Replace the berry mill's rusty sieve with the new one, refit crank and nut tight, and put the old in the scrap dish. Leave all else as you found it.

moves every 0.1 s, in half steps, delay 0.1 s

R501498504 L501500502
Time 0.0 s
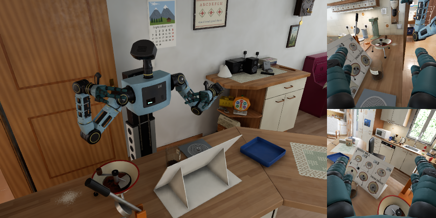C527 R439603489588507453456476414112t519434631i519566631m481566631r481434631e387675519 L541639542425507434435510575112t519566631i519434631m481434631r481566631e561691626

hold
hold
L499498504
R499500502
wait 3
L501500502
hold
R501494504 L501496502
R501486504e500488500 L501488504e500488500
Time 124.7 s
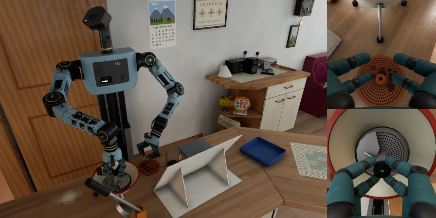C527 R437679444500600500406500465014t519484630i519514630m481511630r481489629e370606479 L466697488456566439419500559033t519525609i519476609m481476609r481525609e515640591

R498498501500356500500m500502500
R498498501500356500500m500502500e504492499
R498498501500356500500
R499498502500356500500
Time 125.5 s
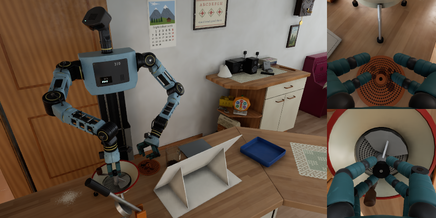C527 R436679444500600500534500406014t519485630i519515630m481514630r481487630e371604478 L466697488456566439419500559033t519525609i519476609m481476609r481525609e515640591

R499500502500358500500e506490498
R498498501500360500500
R498498501500360500500
R499498502500360500500
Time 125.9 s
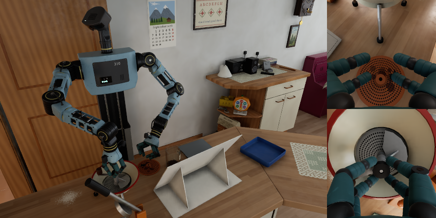C527 R436679444500600500590500457014t519485630i519515630m481513629r481487630e371603478 L466697488456566439419500559033t519525609i519476609m481476609r481525609e515640591

R499498502498358501500i500501500m500502500r500498500
R499498502498358501500e506496500
R499498502500358500500
R499498502500360500500t500499500
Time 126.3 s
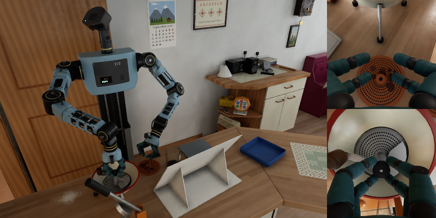C527 R436679444500600500595500532015t519485630i519516630m481514630r481486630e371603478 L466697488456566439419500559033t519525609i519476609m481476609r481525609e515640591

R499498502500360500500t500498501i500502501m500502501r500498501
R499500502500360500500m500503501r500497501e502496501
R499498502500358500500t500498501i500501500m500502501r500498501
R499498502499358498500t500503499i500494498m500495499r500505499
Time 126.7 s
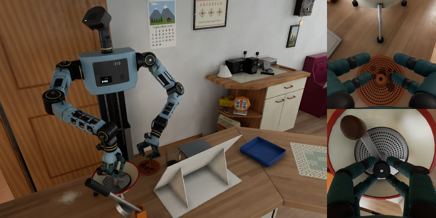C527 R436679444500600500545500589017t519483631i519517631m481516630r481484630e371602478 L466697488456566439419500559033t519525609i519476609m481476609r481525609e515640591

R499498502499358498500t500504500i500496500m500497501r500503501
R499500502499358498500m500497501r500503501e504496499
R499500502498366501500t500503501i500503501m500497501r500503501
R499500502498404501500t500504500m500501500r500503500
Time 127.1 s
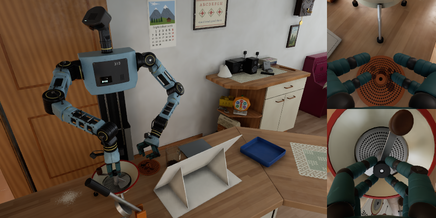C527 R436679444500600501469499595011t519486631i519514630m481514631r481487631e371602478 L466697488456566439419500559033t519525609i519476609m481476609r481525609e515640591

R499498502t500503498i500493497m500493497r500507497
R499498502500482500500t500508496i500483493m500486493r500515493
R497498503500506500500t500509495i500479491m500482491r500518491
R498496501500548500500t500506497i500486494m500489495r500512494
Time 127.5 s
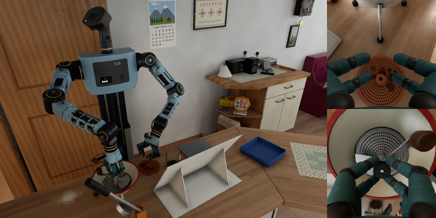C527 R437679444500600500433500574007t519490630i519513630m481510630r481490630e371601478 L466697488456566439419500559033t519525609i519476609m481476609r481525609e515640591

R498496501500592500500t500506497i500487494m500490495
R498496501500626500500t499507497i500485494m500488495r500512494e501502502
R498496501500644500500t499509496i500483492m500486493r500514493
R498496501500650500500i500482492m500485493
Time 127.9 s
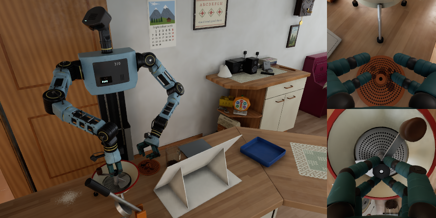C527 R436679444500600500465500594004t519491629i519511630m481508629r481492629e371602478 L466697488456566439419500559033t519525609i519476609m481476609r481525609e515640591

R498496501500650500500t500510496i500481491m500484492r500516492e506496498
R498496501500650500500
R498496501500650500500
R499496502500650500500m500484492
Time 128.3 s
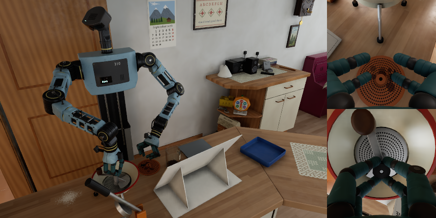C527 R436679444500600500545500590002t519492629i519510630m481507629r481493629e371602478 L466697488456566439419500559033t519525609i519476609m481476609r481525609e515640591

R499496502500650500500i500481490m500483491r500517491
R499496502500650500500e502502501
R499496502500650500500
R499496502500650500500
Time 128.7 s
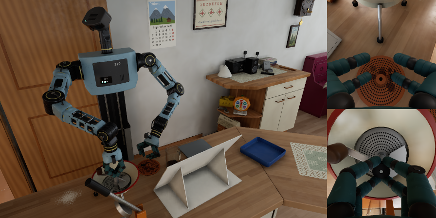C527 R436679444500600500596500528001t519492629i519510629m481507629r481493629e371603478 L466697488456567439419500559033t519525609i519476609m481476609r481525609e515640591

R499496502500642500500
R499496502500604500500
R499496502500560500500
hold
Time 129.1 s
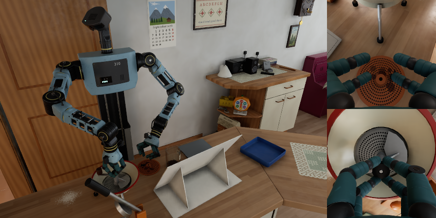C527 R436679444500600500588500453001t520492629i519509629m481507629r481493629e371604478 L466697488456567439419500559033t519525609i519476609m481476609r481525609e515640591

hold
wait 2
R499498502
R499498502500502500500
R499498502500516500500
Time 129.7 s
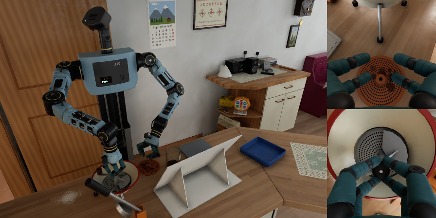C527 R436679444500600500583500444001t520492629i519509629m481507629r481493629e371604478 L466697488456567439419500559033t519525609i519476609m481476609r481525609e515640591

R499498502500530500500e504498501
R499498502500542500500
R499498502500546500500
R499498502500548500500
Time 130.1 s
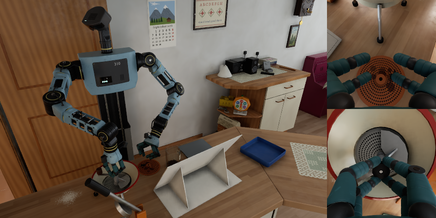C527 R436679444500600500576500434001t520492629i519509629m481507629r481493629e371604478 L466697488456566439419500559033t519525609i519476609m481476609r481525609e515640591

R499498502500548500500
R499498502500548500500
R499498502500548500500e504496499
R499498502498548501500
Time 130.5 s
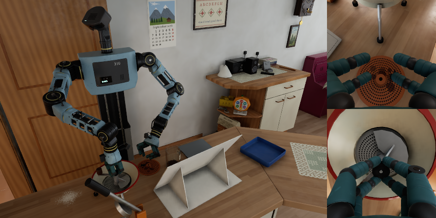C527 R436679444500600501556501417001t520492629i519509629m481507629r481493629e371604479 L466697488456567439419500559033t519525609i519476609m481476609r481525609e515640591

R499498502498548501500
R499498502500550500500
R499498502500550500500
R499498502499548498500
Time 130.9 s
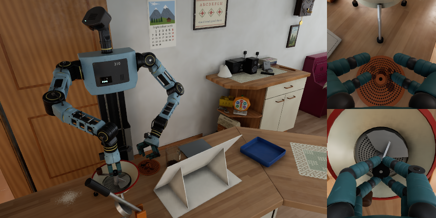C527 R436679444500600500532500405001t520492629i519509629m481507629r481493629e371604478 L466697488456566439419500559033t519525609i519476609m481476609r481525609e515640591

R499498502500548500500
R499498502500548500500
R501498502500548500500
R501498502500548500500
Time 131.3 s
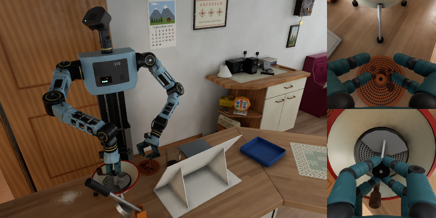C527 R436679444500600500505500400001t520492629i519509629m481507629r481493629e371604479 L466697488456566439419500559033t519525609i519476609m481476609r481525609e515640591

R501498502500548500500
R501498502500550500500
R501498502500550500500e502498501
R501498502498548501500
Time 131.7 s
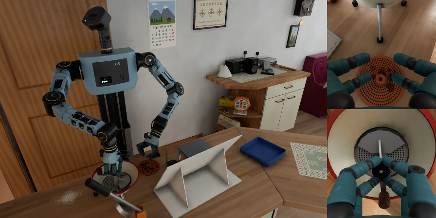C527 R436679444500600501479501402001t520492629i519509629m481507629r481493629e371605479 L466697488456567439419500559033t519525609i519476609m481476609r481525609e515640591

R501498502498548501500
R501498502498548501500
R501498502500548500500
R501498502500548500500
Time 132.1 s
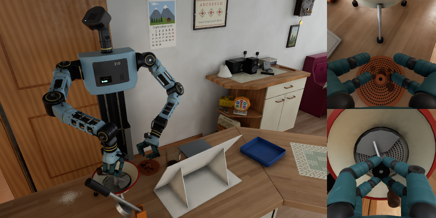C527 R436679444500600500453500412001t520492629i519509629m481507629r481493629e371605479 L466697488456566439419500559033t519525609i519476609m481476609r481525609e515640591

R501498502500548500500
R501498502500550500500
R501498502500550500500e504498499
R501498502500548500500
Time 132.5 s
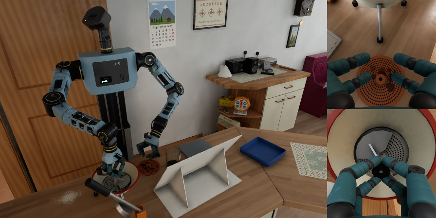C527 R436679444500600500431500427001t520492629i519509629m481507629r481493629e371606479 L466697488456567439419500559033t519525609i519476609m481476609r481525609e515640591

R501498502500548500500
R501498502500548500500
R501498502500548500500
R501498502500550500500
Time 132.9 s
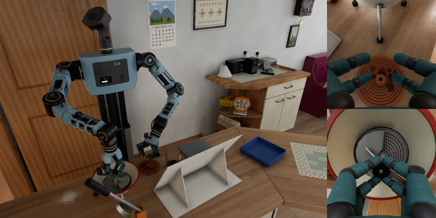C527 R436679444500600500415500448001t519492629i519509629m481507629r481493629e371605479 L466697488456567439419500559033t519525609i519476609m481476609r481525609e515640591

R501498502500550500500
R501498502500550500500
R501498502500548500500
R501498502500540500500
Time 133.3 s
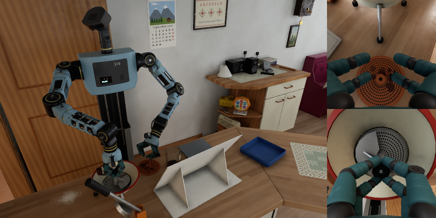C527 R436679444500600501404500472000t519492629i519508629m481507629r481494629e371606479 L466697488456567439419500559033t519525609i519476609m481476609r481525609e515640591

R501498502498530501500
R501498502498522501500t499511495i500484492m500482490r500515492e504494499
R499498502500498500500
hold
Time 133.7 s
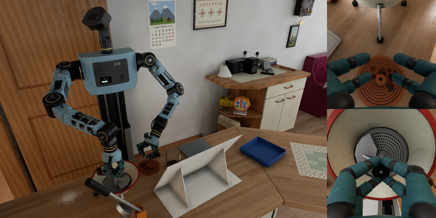C527 R436680444500600500400500490000t519491629i519507629m481508629r481495628e370606479 L466697488456567439419500559033t519525609i519476609m481476609r481525609e515640591

hold
hold
hold
Rt499509496i500487494m500484492r500511494 L501518502
